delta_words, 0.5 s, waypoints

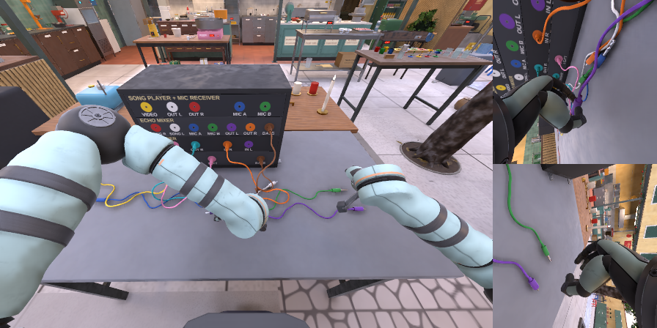R 334 403 298, 53 84 7, -4 -5 100, 14, tips 14 21 91, 14 58 92, 5 37 62. L -100 464 250, -53 85 -6, 19 5 -98, 3, tips 15 -27 91, 15 -48 92, 6 -37 54. Base. Head 0 35. Camera 520, 0 71 70, 100 0 0

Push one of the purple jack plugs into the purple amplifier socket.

R right 0 close 1t500500500i501500500m500500500 L right 14 up 83 away 18 cw 19 close 3t503480488i504518487m500499499 B500500500 E499500
